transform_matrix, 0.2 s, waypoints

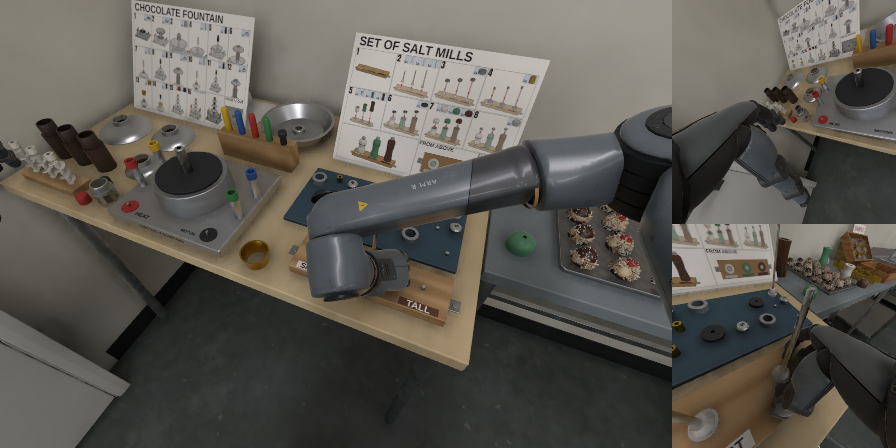R 454 -68 882, 38 17 -91, 21 -97 -9, 23, tips 17 19 107, 26 73 109, 6 44 75, -13 41 66. L 443 452 1108, 1 1 -100, -88 -47 -1, 96, tips 17 13 122, 29 -106 123, 6 -107 125, -18 -107 121. Base. Head 0 49. Camera 128 0 1391, 66 0 -75, 0 -100 0
right matrix: 0.901 0.214 0.377 0.454 0.160 -0.972 0.169 -0.068 0.403 -0.092 -0.911 0.882; gripper: 0.023; thumb: 0.017 0.019 0.107; index: 0.026 0.073 0.109; middle: 0.006 0.044 0.075; ring: -0.013 0.041 0.066
left matrix: 0.475 -0.880 0.008 0.443 -0.880 -0.475 0.011 0.452 -0.006 -0.012 -1.000 1.108; gripper: 0.096; thumb: 0.017 0.013 0.122; index: 0.029 -0.106 0.123; middle: 0.006 -0.107 0.125; ring: -0.018 -0.107 0.121
base: 0.000 0.000 0.000
head: 0.000 0.851

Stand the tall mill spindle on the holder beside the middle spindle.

right matrix: 0.901 0.214 0.377 0.445 0.160 -0.972 0.169 -0.070 0.403 -0.092 -0.910 0.887; gripper: 0.022; thumb: 0.017 0.019 0.108
